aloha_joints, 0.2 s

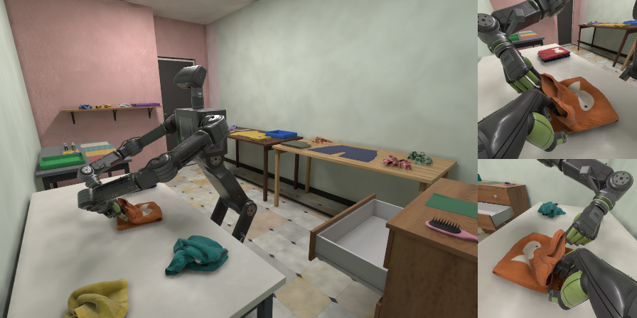R joints 60 21 -72 50 111 -82 -55, 466 -82 842, -52 5 -86, 9 100 0, 31, tips 15 24 124, 21 70 125, 4 70 125, -12 70 122, -28 72 109. L joints 66 13 -84 39 120 -87 -66, 464 68 843, -52 5 -85, 10 100 0, 18, tips 15 -24 124, 15 -70 125, 6 -44 74, -10 -40 66, -21 -39 59. Torso joints 463. Base. Camera 610 1140 1370, -57 -77 -27, -80 60 -2
[1.156, 0.227, -1.461, 0.681, 2.094, -1.525, -1.155, 0.19, 0.015, -0.024, 0.124, 0.015, -0.070, 0.125, 0.006, -0.044, 0.074, -0.010, -0.040, 0.066, -0.021, -0.039, 0.059, 1.049, 0.360, -1.248, 0.881, 1.942, -1.436, -0.956, 0.32, 0.015, 0.024, 0.124, 0.021, 0.070, 0.125, 0.004, 0.070, 0.125, -0.012, 0.070, 0.122, -0.028, 0.072, 0.109, 0.463, 0.000, 0.000, 0.000]

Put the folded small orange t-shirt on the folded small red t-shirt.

[1.203, 0.364, -1.487, 0.951, 2.088, -1.396, -1.090, 0.18, 0.015, -0.023, 0.124, 0.015, -0.070, 0.125, 0.006, -0.044, 0.075, -0.010, -0.040, 0.066, -0.021, -0.039, 0.060, 1.079, 0.472, -1.275, 1.107, 1.915, -1.330, -0.891, 0.32, 0.015, 0.023, 0.124, 0.021, 0.070, 0.125, 0.004, 0.070, 0.125, -0.012, 0.070, 0.121, -0.027, 0.072, 0.109, 0.463, 0.000, 0.000, 0.000]
